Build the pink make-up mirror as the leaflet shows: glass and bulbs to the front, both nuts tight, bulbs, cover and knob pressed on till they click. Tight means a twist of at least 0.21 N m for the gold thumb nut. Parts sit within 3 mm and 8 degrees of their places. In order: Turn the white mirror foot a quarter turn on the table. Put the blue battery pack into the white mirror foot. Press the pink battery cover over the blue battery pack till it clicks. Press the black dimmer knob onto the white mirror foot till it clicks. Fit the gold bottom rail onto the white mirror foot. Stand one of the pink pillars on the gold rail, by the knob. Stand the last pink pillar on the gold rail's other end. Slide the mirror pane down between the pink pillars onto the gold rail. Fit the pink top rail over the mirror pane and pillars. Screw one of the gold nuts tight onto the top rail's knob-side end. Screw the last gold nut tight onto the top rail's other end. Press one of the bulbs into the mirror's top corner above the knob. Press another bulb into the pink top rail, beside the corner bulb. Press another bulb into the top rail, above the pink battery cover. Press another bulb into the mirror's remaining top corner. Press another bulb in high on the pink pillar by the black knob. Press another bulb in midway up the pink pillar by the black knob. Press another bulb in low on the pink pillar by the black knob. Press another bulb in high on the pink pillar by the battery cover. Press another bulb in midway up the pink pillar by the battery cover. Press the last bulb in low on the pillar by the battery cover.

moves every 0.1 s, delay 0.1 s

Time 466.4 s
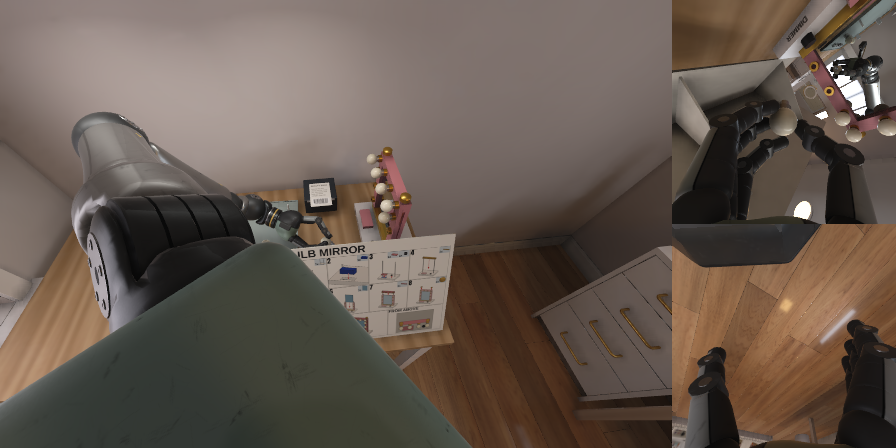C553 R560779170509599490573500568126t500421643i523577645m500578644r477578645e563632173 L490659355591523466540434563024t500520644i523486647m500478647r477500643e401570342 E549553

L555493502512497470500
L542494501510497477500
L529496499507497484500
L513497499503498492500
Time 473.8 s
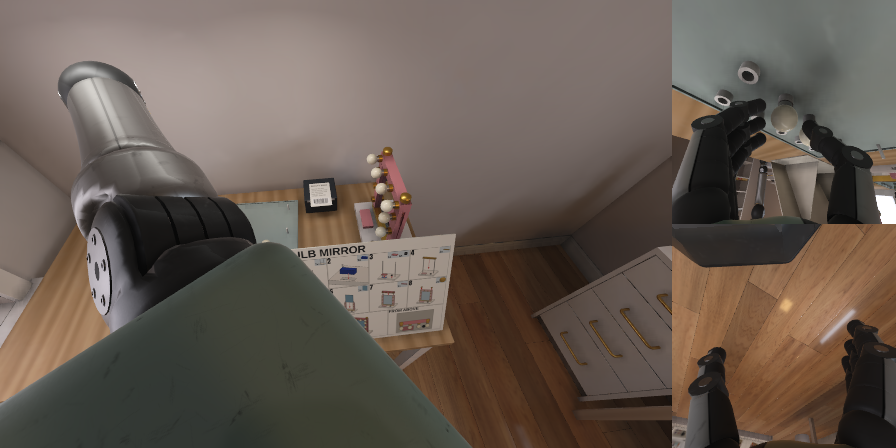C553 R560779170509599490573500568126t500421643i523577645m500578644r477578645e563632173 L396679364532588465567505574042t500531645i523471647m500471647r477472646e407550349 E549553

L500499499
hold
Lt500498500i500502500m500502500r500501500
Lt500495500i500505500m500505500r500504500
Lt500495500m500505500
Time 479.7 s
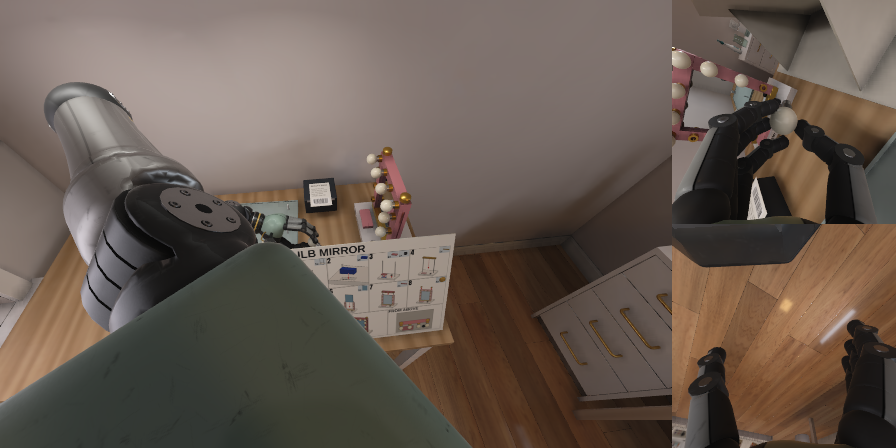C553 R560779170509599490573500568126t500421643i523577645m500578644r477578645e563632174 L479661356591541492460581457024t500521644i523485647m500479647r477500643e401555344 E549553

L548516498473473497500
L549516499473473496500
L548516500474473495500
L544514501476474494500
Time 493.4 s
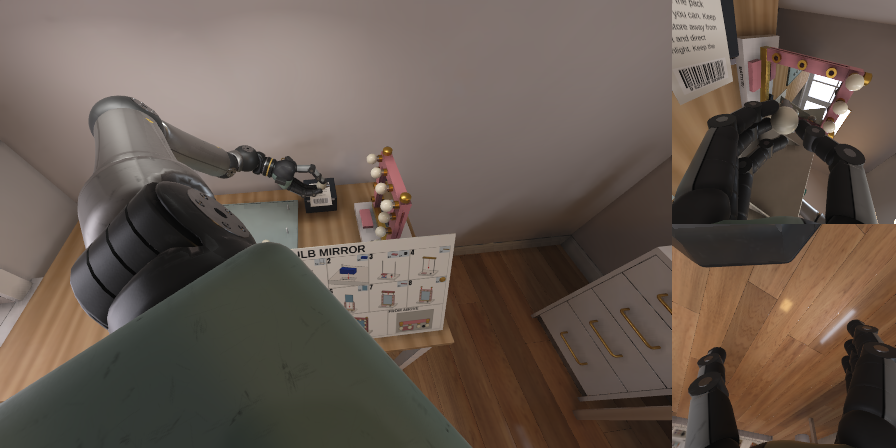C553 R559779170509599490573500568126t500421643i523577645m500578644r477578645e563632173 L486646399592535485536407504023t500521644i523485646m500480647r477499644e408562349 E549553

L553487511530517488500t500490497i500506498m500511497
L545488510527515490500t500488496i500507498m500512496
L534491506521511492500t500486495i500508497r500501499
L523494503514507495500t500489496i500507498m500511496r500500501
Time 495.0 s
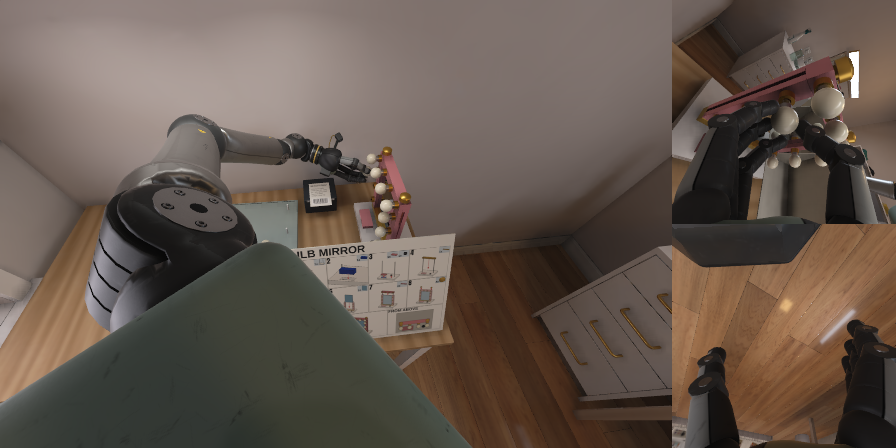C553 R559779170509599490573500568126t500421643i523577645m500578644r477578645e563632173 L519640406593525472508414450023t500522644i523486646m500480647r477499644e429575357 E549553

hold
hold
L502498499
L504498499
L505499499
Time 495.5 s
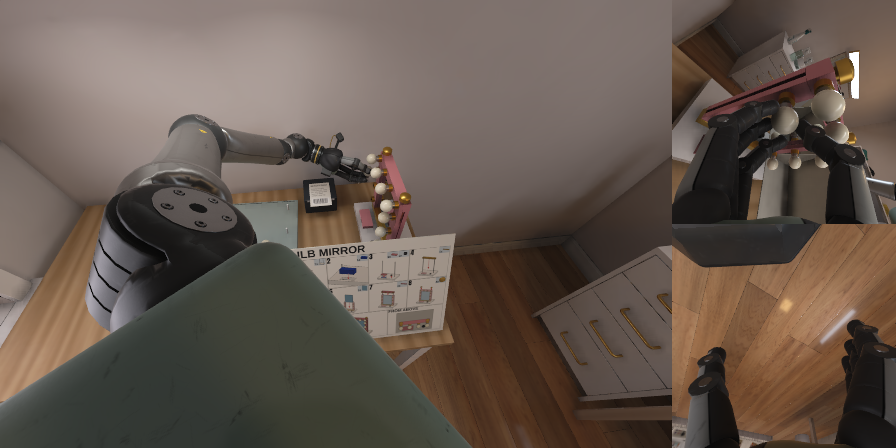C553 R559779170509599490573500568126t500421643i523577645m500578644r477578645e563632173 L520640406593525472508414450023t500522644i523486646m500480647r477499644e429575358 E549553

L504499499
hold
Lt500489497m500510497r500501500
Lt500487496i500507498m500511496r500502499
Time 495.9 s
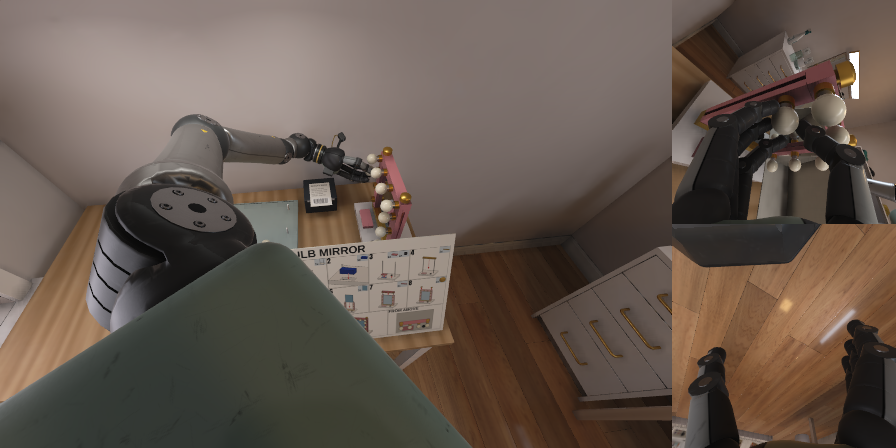C553 R559779170509599490573500568126t500421643i523577645m500578644r477578645e563632173 L521640406593525472508414450023t500522644i523486646m500481647r477499644e430575358 E549553

Lt500486495i500508497m500512496r500503499
hold
L500500498
L498500498
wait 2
L500499498t500493498i500504499m500506498
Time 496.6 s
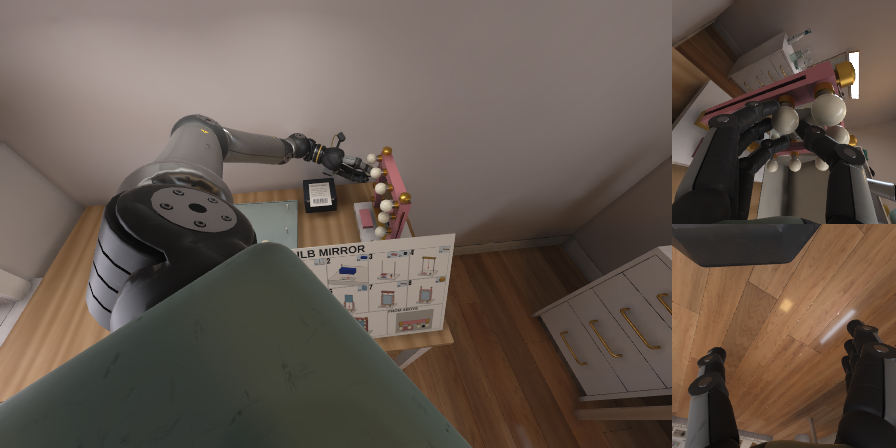C553 R559779170509599490573500568126t500421643i523577645m500578644r477578645e563632173 L521640406593524472508414450023t500521644i523486646m500481647r477502643e429575358 E549553

Lt500501500i500501500m500501500
Li500499500m500499500r500499500
hold
Lt500501500i500499500m500499500r500498500
Li500498500m500499500r500498500
Lt500505500i500494500m500495500r500494501
Lt500510500i500487500m500492500r500485502
Lt500510500i500487500m500492500r500481503
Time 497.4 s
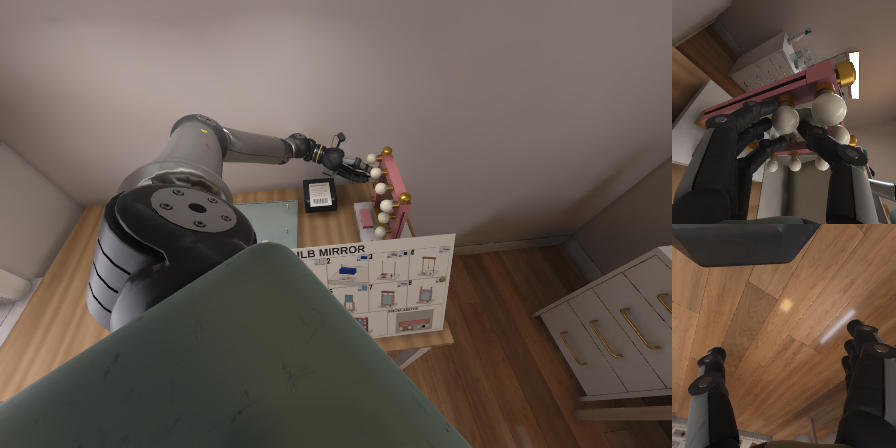C553 R559779170509599490573500568126t500421643i523577645m500578644r477578645e563632173 L521640406593525472508414450032t500526645i523481646m500477647r477497644e429575358 E549553

Lt500506500i500492500m500496499r500480502
Lt500502500r500484501
L494498499t500499500
L482498497t500498500
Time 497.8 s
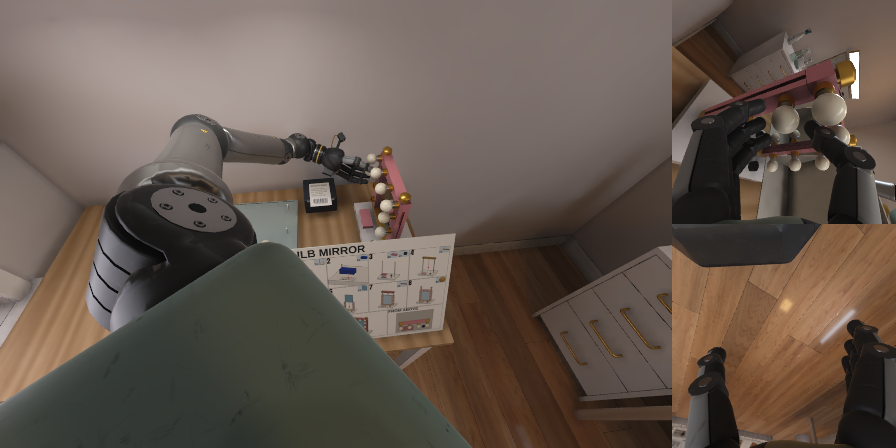C553 R559779170509599490573500568126t500421643i523577645m500578644r477578645e563632173 L521640406593525472508414450044t500533645i523471646m500471646r477477646e429575358 E549553

L468500494497499502500r500497500
L458503490492498505500t500498500
L454506486485497510500
L454509482476494517500
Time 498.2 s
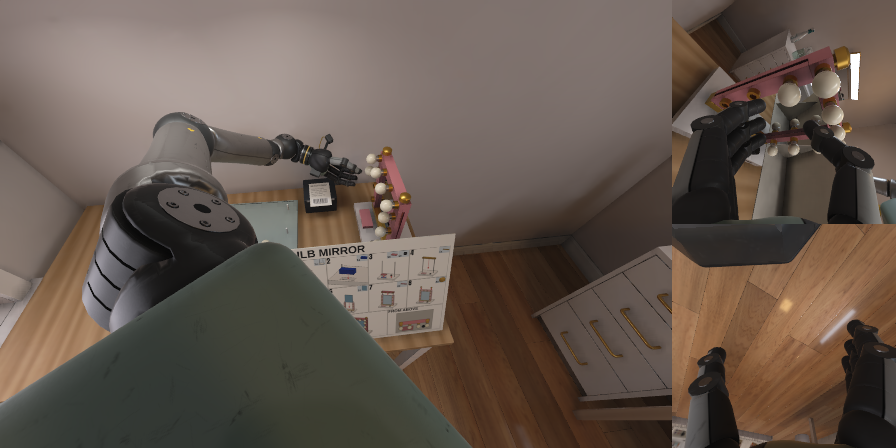C553 R559779170509599490573500568126t500421643i523577645m500578644r477578645e563632173 L508640404592527472512412455043t500532645i523471646m500471646r477471646e422572355 E549553

L455510479472491521500
L454510476472489522500
L452510474473488523500
L449509472473486524500
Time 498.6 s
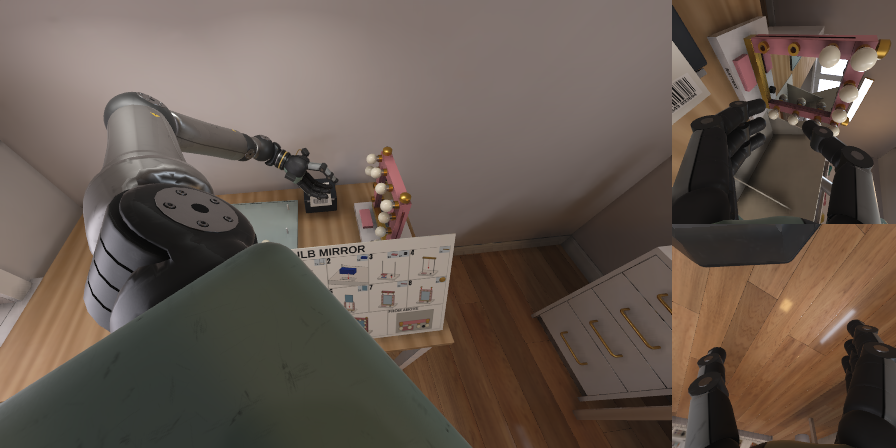C553 R559779170509599490573500568126t500421643i523577645m500578644r477578645e563632173 L488645396586542471542410493042t500531645i523471646m500471646r477471646e410561351 E549553

L448508471475484524500
L447508470476483524500e478480481
L447510470478482524500e479484481
L448512470480480524500
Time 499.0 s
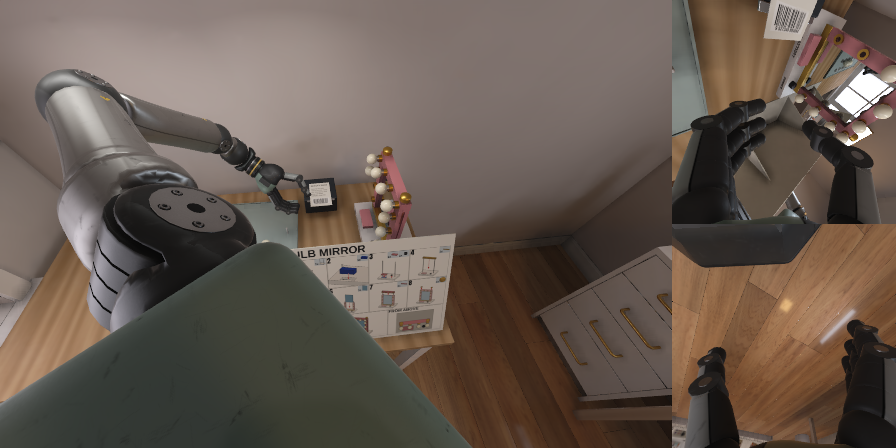C553 R559779170509599490573500568126t500421643i523577645m500578644r477578645e563631173 L465650385574560471567436538042t500531645i523471646m500471646r477471646e400550344 E549553

L448515470482479525500
L448519471484479524500
L451522475487479523500
L457525480490480521500
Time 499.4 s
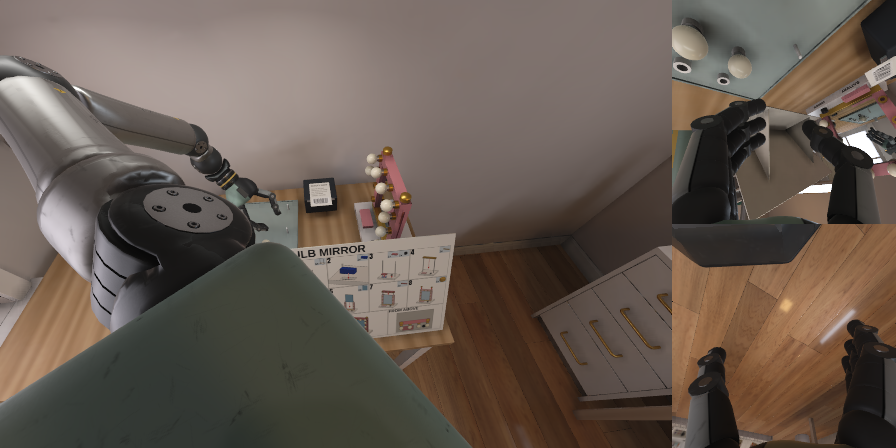C553 R560779170509599490573500568126t500421643i523577645m500578644r477578645e563631173 L441657372557577473565477572042t500531645i523471646m500471646r477471646e393543336 E549553

L466524484492484517500
L476520489495489512500
L486513494498493507500
L495505498499497503500e498503499
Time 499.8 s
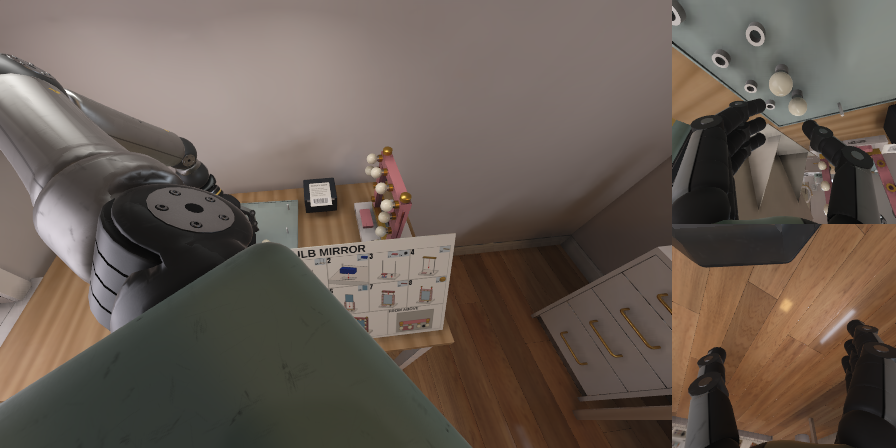C553 R560779170509599490573500568126t500421643i523577645m500578644r477578645e563631173 L426668366542587475548502587042t500531645i523471646m500471646r477471646e392542335 E549553

hold
hold
L500499499
L500505499
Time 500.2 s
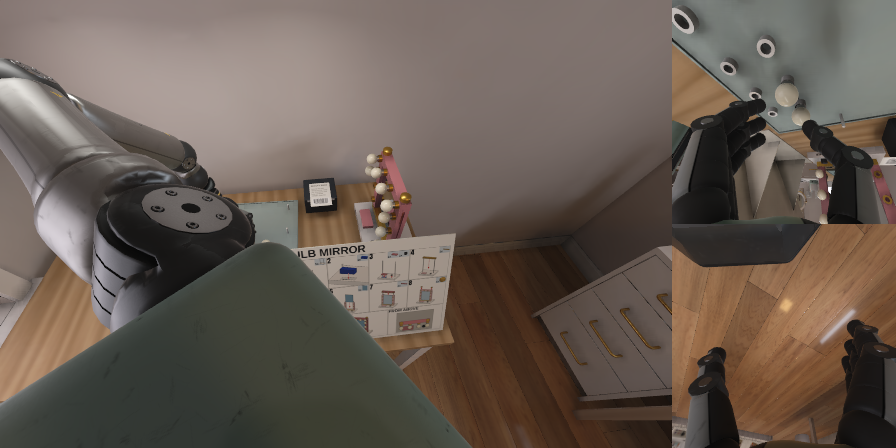C553 R560779170509599490573500568126t500421643i523577645m500578644r477578645e563632173 L424669365541588475546504589042t500531645i523471646m500471646r477471646e391543334 E549553

L501516500501501501500
L501522500
L501521499
L500514499
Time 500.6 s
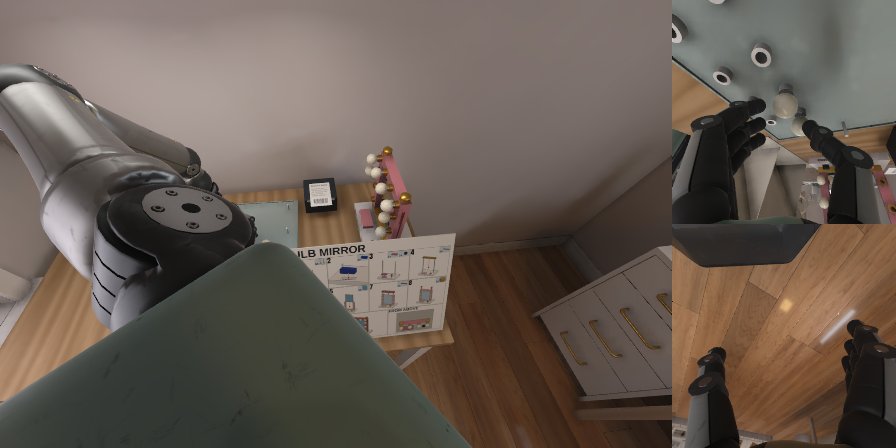C553 R560779170509599490573500568126t500421643i523577645m500578644r477578645e563632173 L424675366540588475547504588042t500531645i523471646m500471646r477471646e394546338 E549553

L500506499
hold
hold
Lt500499500i500501500r500501500
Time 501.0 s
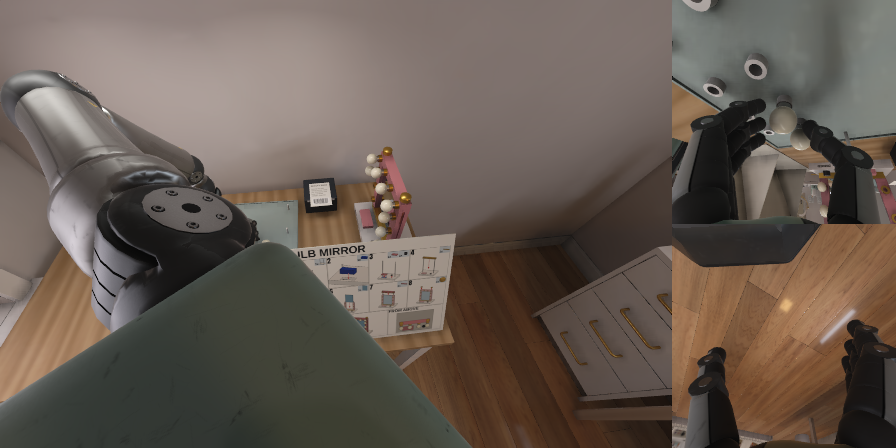C553 R560779170509599490573500568126t500421643i523577645m500578644r477578645e563632173 L424680366540588475547504588042t500531645i523471646m500471646r477471646e396549340 E549553

Lt500496500i500505500m500504500r500504500
hold
Lt500496500i500505500r500504500
Lt500496500i500505500m500504500r500504500
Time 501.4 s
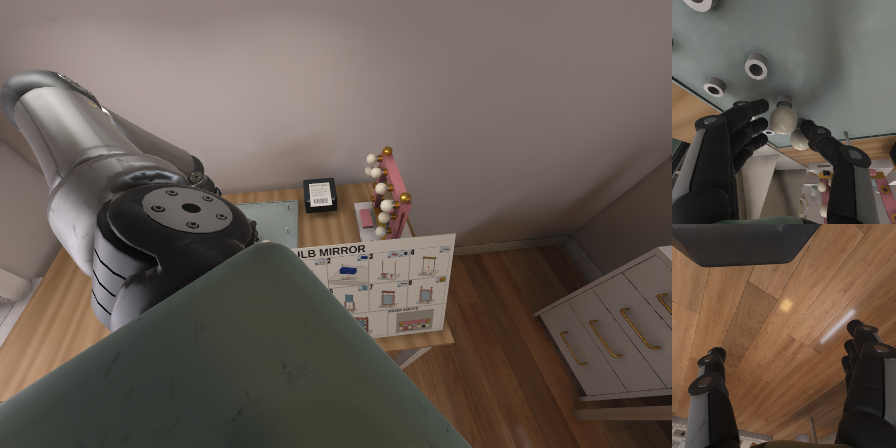C553 R560779170509599490573500568126t500421643i523577645m500578644r477578645e563632173 L424679366540589476547503588036t500528645i523475646m500474646r477474646e395549339 E549553

Lt500496500i500504500r500504500
Lt500496500i500504500m500504500r500504500
Lt500496500i500504500m500504500r500504500
Lt500496500i500504500r500504500
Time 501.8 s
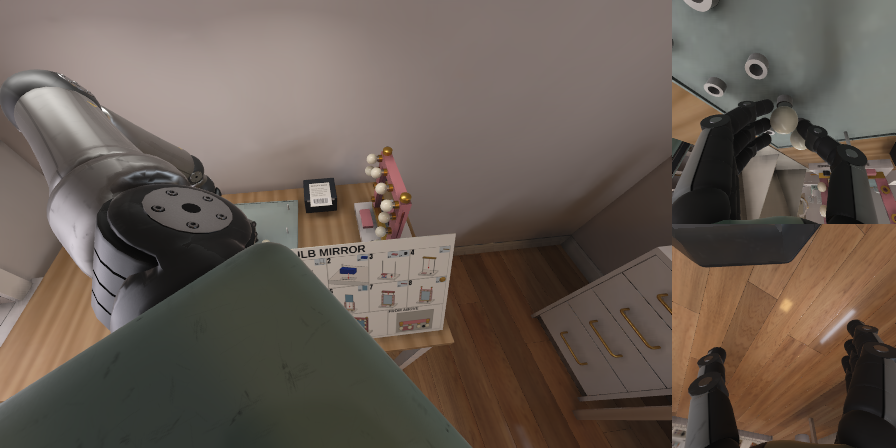C553 R560779170509599490573500568126t500421643i523577645m500578644r477578645e563632173 L424679366540589476547503588028t500523645i523480646m500478646r477479646e395549339 E549553

Lt500496500i500504500m500499500r500504500
Lt500501500i500504500r500504500
Li500499500m500499500r500504500
Lr500504500
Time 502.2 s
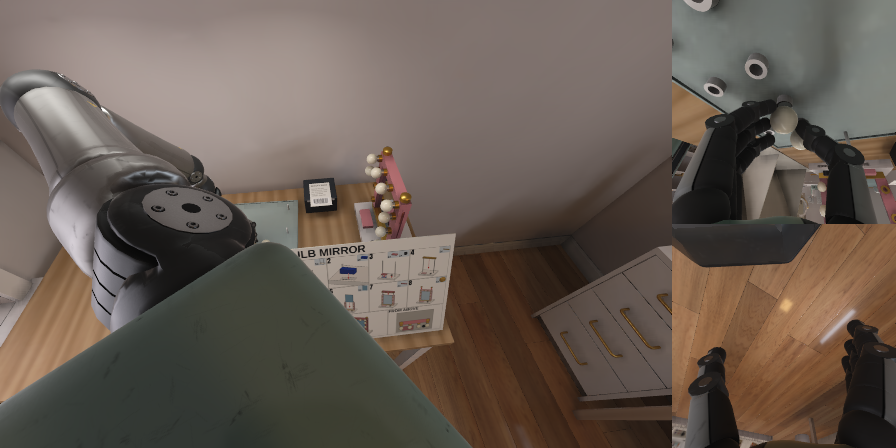C553 R560779170509599490573500568126t500421643i523577645m500578644r477578645e563632173 L424679366540589476547503588027t500522645i523483647m500478646r477483646e395549339 E549553

Li500499500r500504501
Lr500504500
Lr500504500
Lr500505500
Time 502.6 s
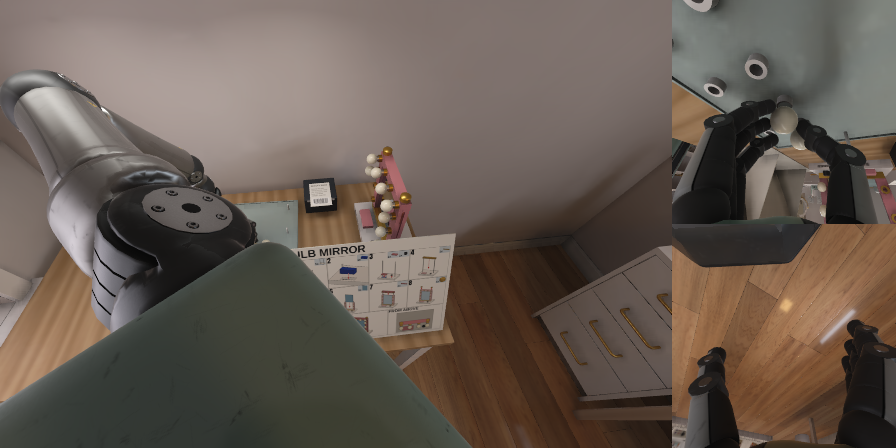C553 R560779170509599490573500568126t500421643i523577645m500578644r477578645e563632173 L424679366540589476547503588028t500523645i523482647m500478646r477488647e395549339 E549553

Lr500505500
Lr500505500
Lr500500499
Lt500493498i500504499m500503500r500502499
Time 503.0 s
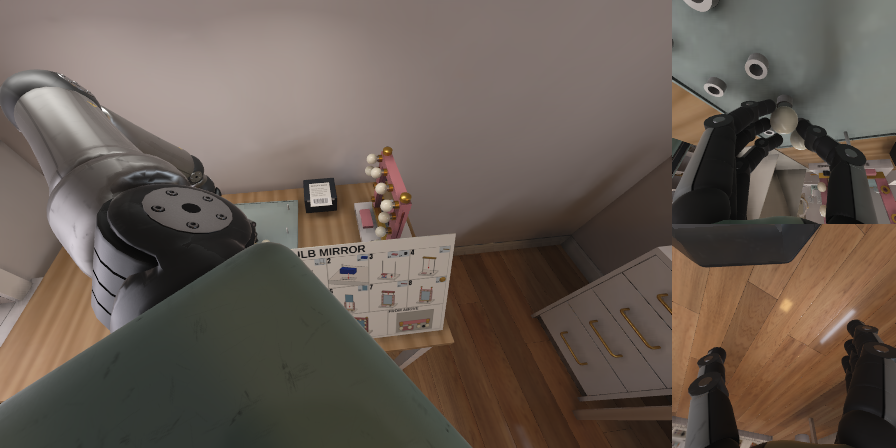C553 R560779170509599490573500568126t500421643i523577645m500578644r477578645e563632173 L424679366540589476547503588028t500523645i523482647m500478646r477493647e395549339 E549553

Lt500499500i500502500m500501500r500501500
Lt500501500i500505500m500504500r500503501
Lt500496499i500503499m500503499r500501499
Lt500488497i500505498m500505499r500503498
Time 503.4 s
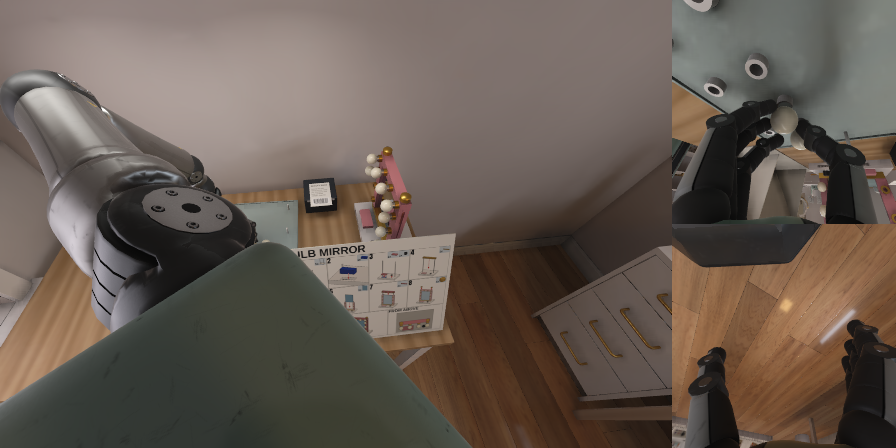C553 R560779170509599490573500568126t500421643i523577645m500578644r477578645e563632173 L424679366540589476547504588026t500523645i523484647m500479646r477495647e395549339 E549553

L500499499t500482494i500507497m500507498r500505497
L500497499t500484494
L500487499t500485494i500510497m500511497r500505498
L499476498i500512496
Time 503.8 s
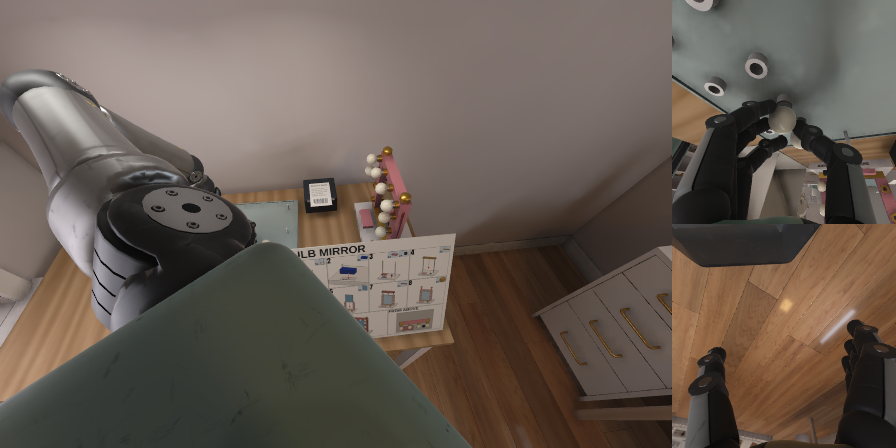C553 R560779170509599490573500568126t500421643i523577645m500578644r477578645e563632173 L424679366540589476547504588023t500518644i523483647m500478647r477499644e395548339 E549553

L499473498t500487495m500512496
L500476498500501500500r500501500
L501486499
hold
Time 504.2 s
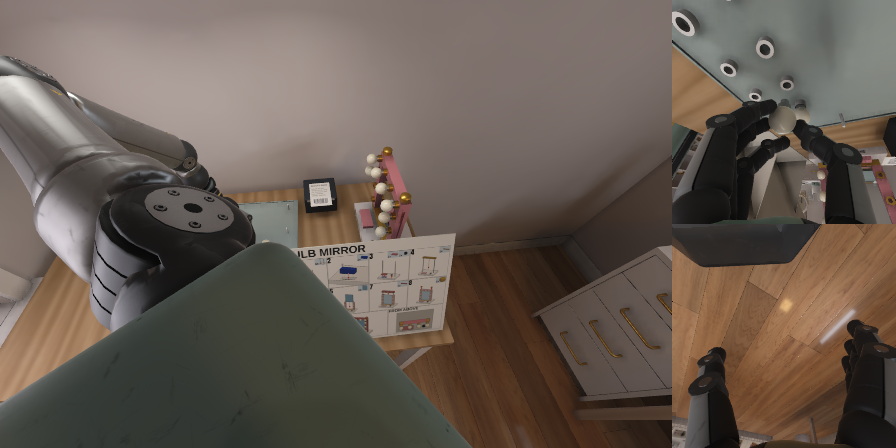C553 R560779171509599490573500568126t500421643i523577645m500578644r477578645e563632174 L424668366539589476547503588022t500518644i523483647m500478647r477502643e392542335 E549553

L500499499
hold
L500498500501501499500
L503492507503505495500
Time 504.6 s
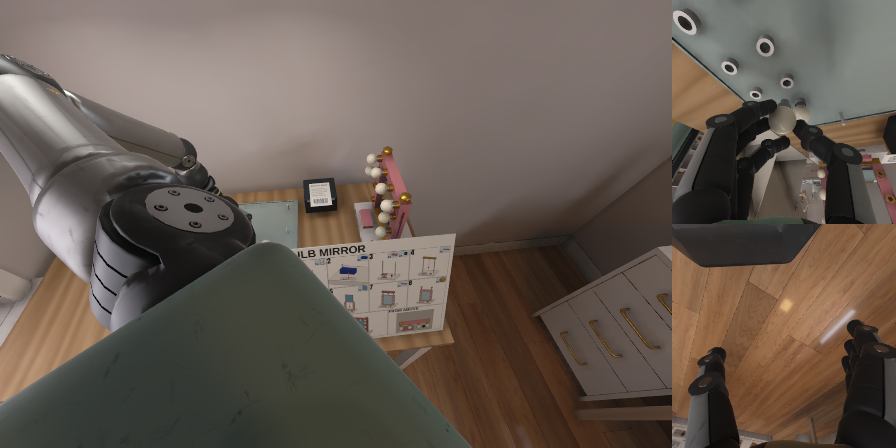C553 R560779170509599490573500568126t500421643i523577645m500578644r477578645e563632173 L424668366539589475548503588022t500518644i523483647m500478647r477502643e391542334 E549553

L507486516505510490500
L517479526509517484500
L527476534513522480500
L537477536516524478500e511513514
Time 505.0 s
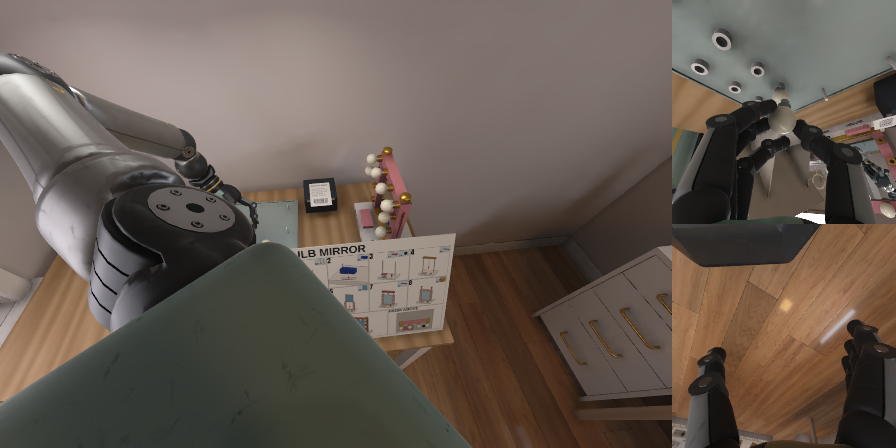C553 R560779170509599490573500568126t500421643i523577645m500578644r477578645e563632173 L430661375551582475563484576022t500518644i523483647m500478647r477502643e393542336 E549553

L545479534517523477500e514517515
L552482532518522477500e515519518
L554486529519520479500
L558490527520518480500
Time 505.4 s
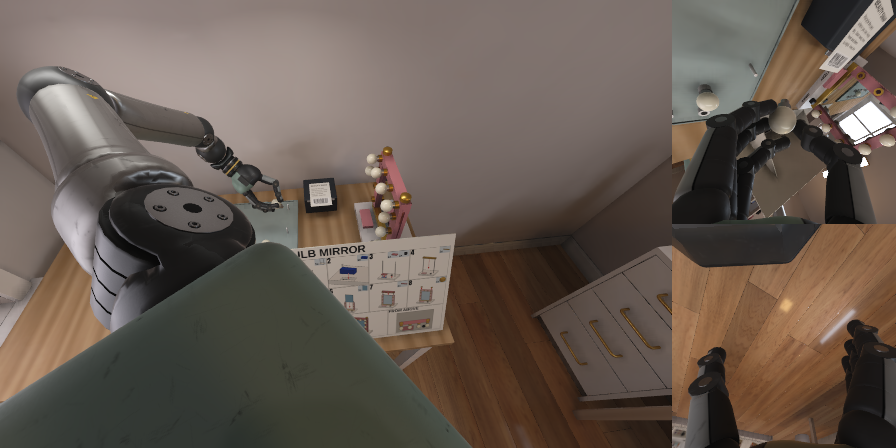C553 R560779170509599490573500568126t500421643i523577645m500578644r477578645e563631173 L451653389569568474571445543022t500518644i523483647m500478647r477502643e399549342 E549553

L559493524520517480500
L560496521521515480500
L560498518521514480500
L562501515523514480500
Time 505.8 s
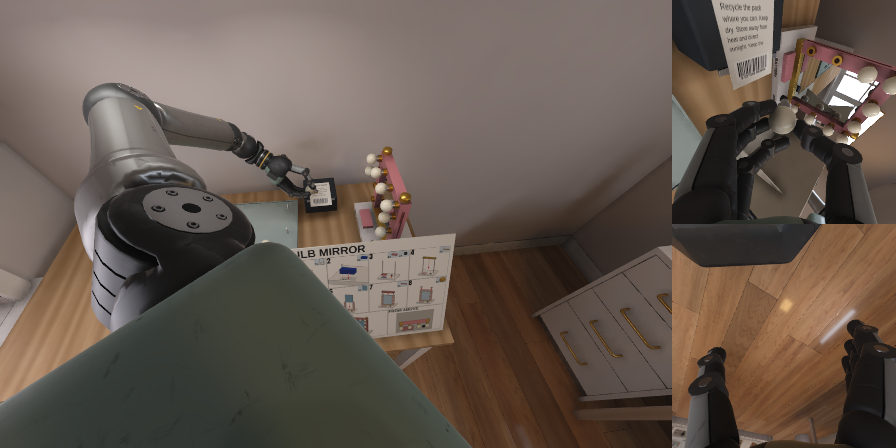C553 R560779170509599490573500568126t500421643i523577645m500578644r477578645e563631173 L481650401582550472552415500022t500518644i523483647m500478647r477502643e412561352 E549553

L561505512525512480500
L557509508525511480500
L549511504524509481500
L534510500519506486500
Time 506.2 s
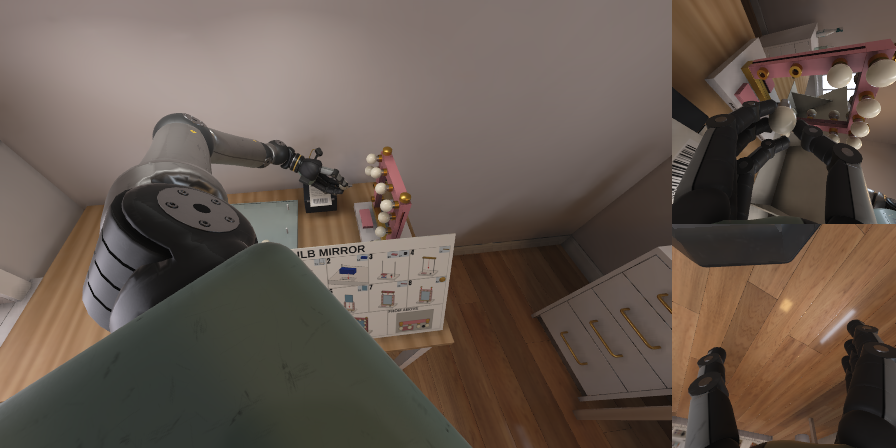C553 R559779170509599490573500568126t500421643i523577645m500578644r477578645e563631173 L503653404589536472525410465022t500518644i523483647m500478647r477502643e423573356 E549553

L520507498513504490500
L509503498
hold
L500499499501499500500
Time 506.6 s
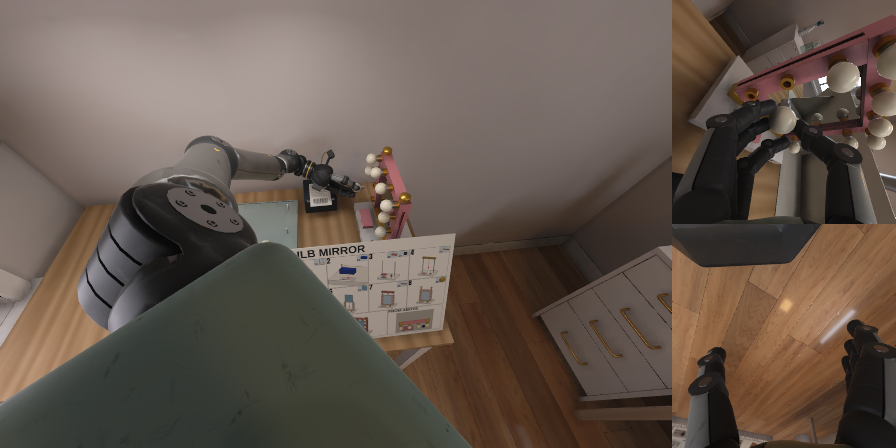C553 R559779170509599490573500568126t500421643i523577645m500578644r477578645e563631173 L511656404592529472512414450022t500518644i523483647m500478647r477502643e432585355 E549553

hold
hold
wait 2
L500498499
L501497499
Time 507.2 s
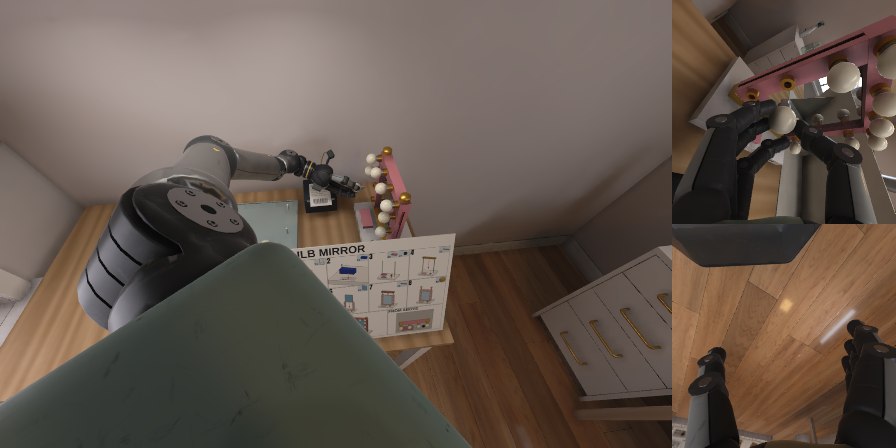C553 R559779170509599490573500568126t500421643i523577645m500578644r477578645e563631173 L511656404592529473512414450022t500518644i523483647m500478647r477502643e432585355 E549553

hold
hold
hold
L508499500
L517500501
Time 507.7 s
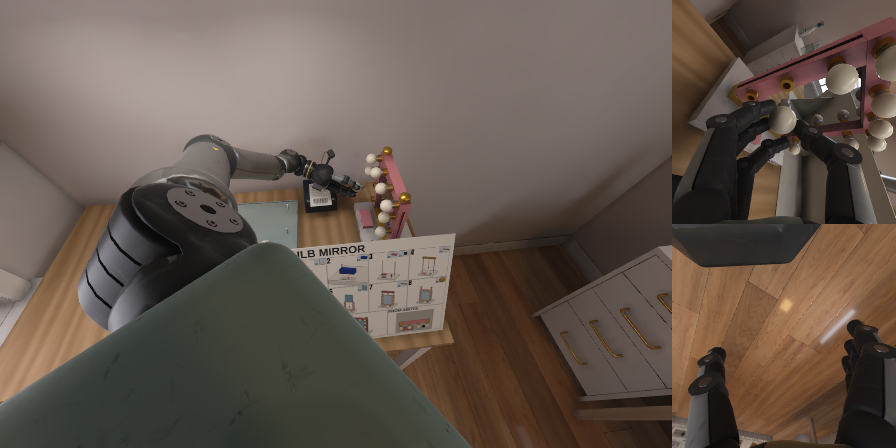C553 R559779170509599490573500568126t500421643i523577645m500578644r477578645e563631173 L512656405592529473512414450022t500518644i523483647m500478647r477502643e432584355 E549553

L518499500
L513499500
L508498500500500500500
L505498500
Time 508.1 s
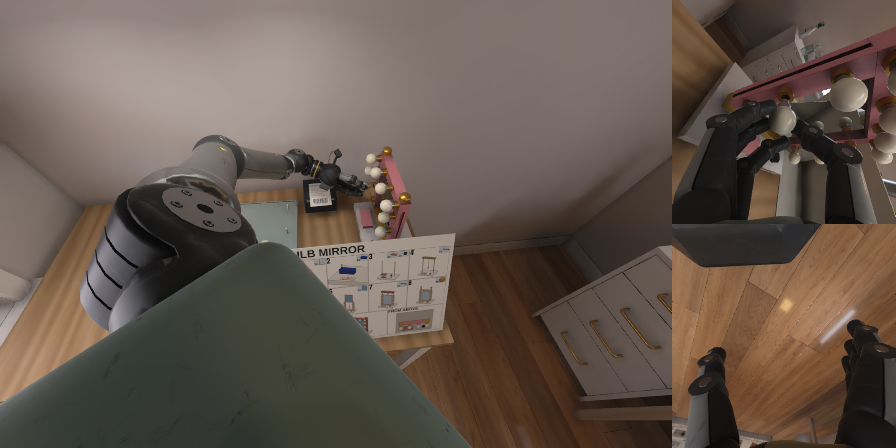C553 R559779170509599490573500568126t500421643i523577645m500578644r477578645e563631173 L518656405592529473512414450022t500518644i523483647m500478647r477502643e436585356 E549553

L502499499
hold
hold
hold
hold
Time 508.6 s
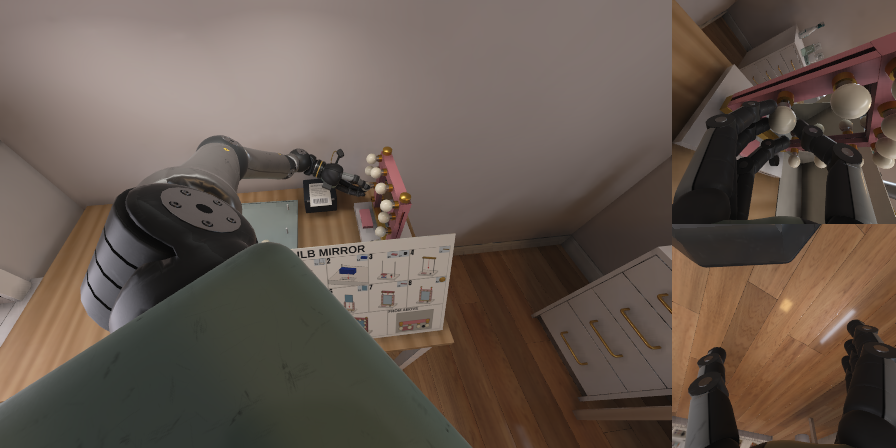C553 R559779170509599490573500568126t500421643i523577645m500578644r477578645e563631173 L520656405592529473512414450022t500518644i523483647m500478647r477502643e437585356 E549553

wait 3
L502499498
L504499499
L505498499
L504499499
L503499499
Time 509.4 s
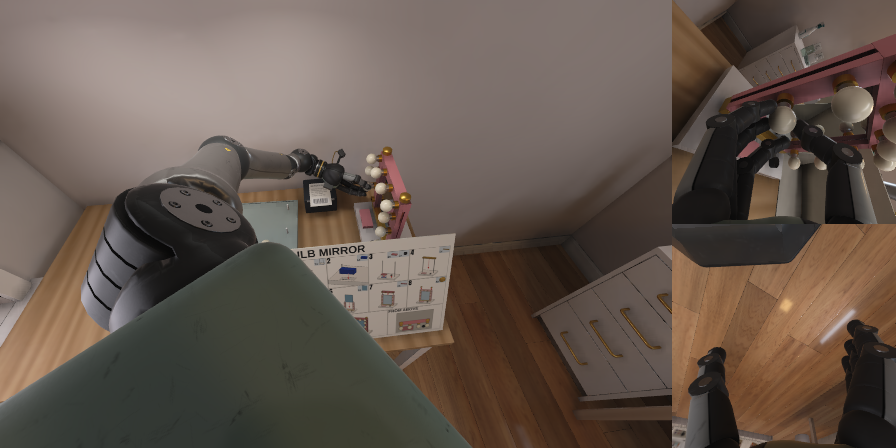C553 R559779170509599490573500568126t500421643i523577645m500578644r477578645e563631173 L521656405592529473512414450022t500518644i523483647m500478647r477502643e438586356 E549553

hold
hold
L499499498
L497499498
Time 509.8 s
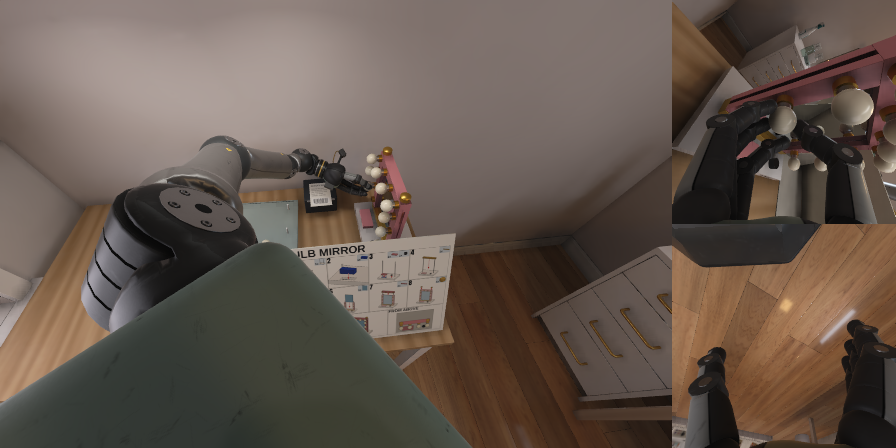C553 R559779170509599490573500568126t500421643i523577645m500578644r477578645e563631173 L521656406592529473512414450022t500519644i523483647m500478646r477502643e438586356 E549553

L497499498
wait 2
Lt500494498i500506498m500506498
L499499498t500501500i500501500m500501500
Li500499500m500499500r500499500
hold
Lt500500499i500499500m500499500r500498500
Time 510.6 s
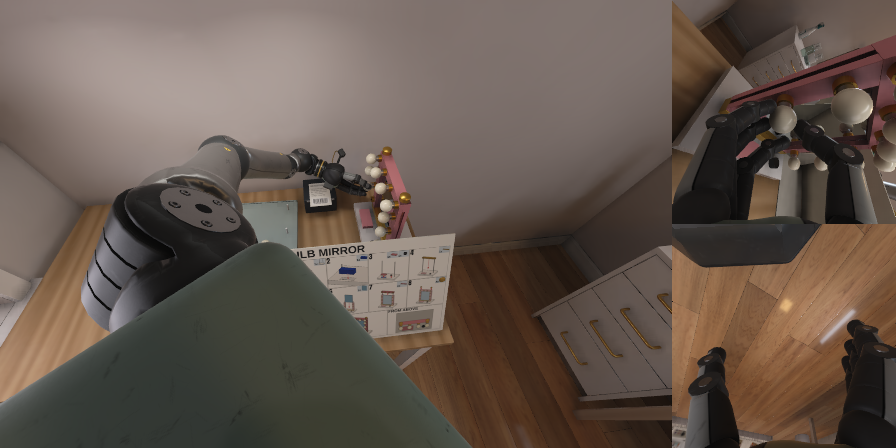C553 R559779170509599490573500568126t500421643i523577645m500578644r477578645e563631173 L521656405592529473512414450025t500520644i523482647m500477647r477502643e437586356 E549553

L500499498t500501500i500499500m500499500
Lt500505500i500495500m500495500r500494501
Lt500510500i500491499m500492500r500484502
Lt500511501i500488499m500491500r500481503
Lt500507501i500493500m500494500r500480503
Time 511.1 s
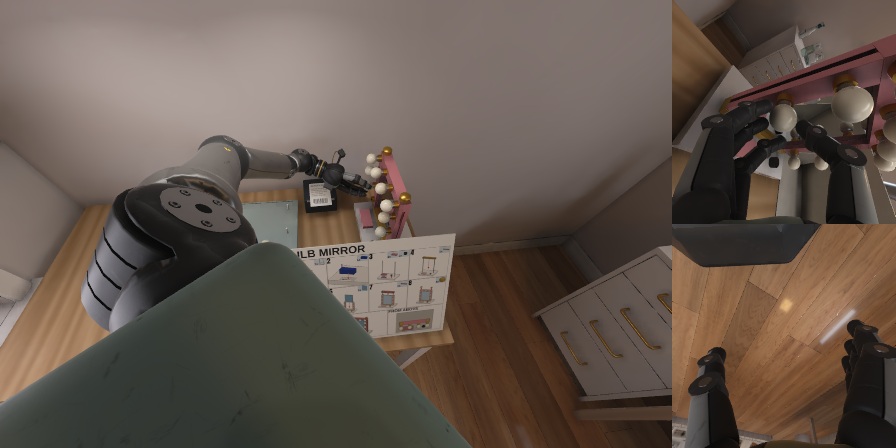C553 R559779170509599490573500568126t500421643i523577645m500578644r477578645e563631173 L521656405592529473512414450034t500525644i523477647m500473647r477495644e437586356 E549553

Lt500503501i500498500m500498500r500484502
L497498499t500499500i500502500m500502500r500491501
L487498497m500504500
L474498495499500500500m500504500
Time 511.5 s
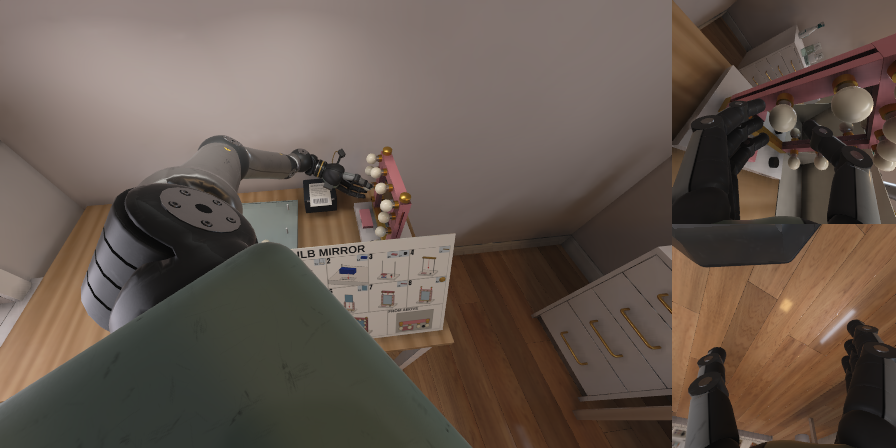C553 R559779170509599490573500568126t500421643i523577645m500578644r477578645e563631173 L520656405592529473512414450045t500531645i523471647m500468647r477474647e437585356 E549553

L462496493494498502500m500503500r500499500
L456493489488496506500
L456490485479493511500
L458488481472489514500
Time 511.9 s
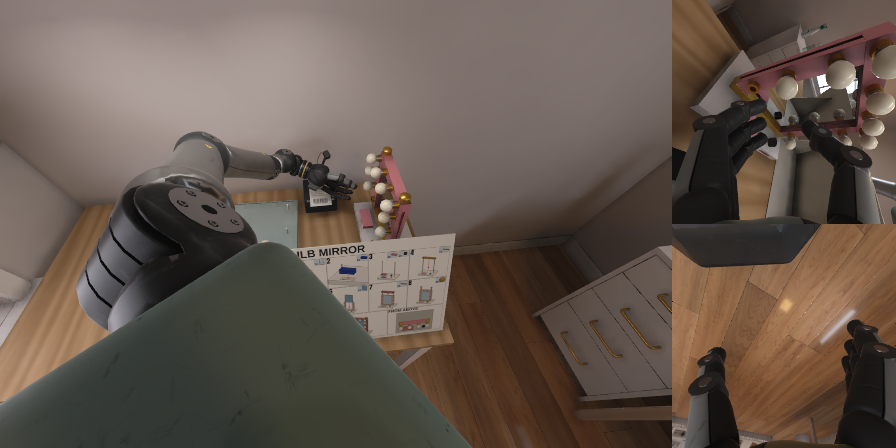C553 R559779170509599490573500568126t500421643i523577645m500578644r477578645e563631173 L506655403591531473518411458040t500530645i523472647m500472647r477473647e426581354 E549553

L460489478469487516500
L462491477469486517500
L464494476471484517500
L464496476472482517500
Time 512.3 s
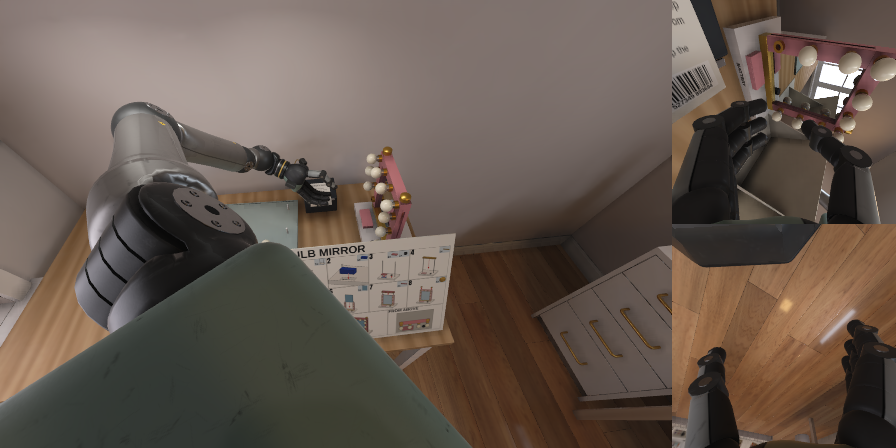C553 R559779170509599490573500568126t500421643i523577645m500578644r477578645e563631173 L488651395588541474543410505040t500530645i523472647m500472647r477473647e411564351 E549553

L465498475472481517500
L465501475473480516500
L466505475475478516500
L466508476477476516500
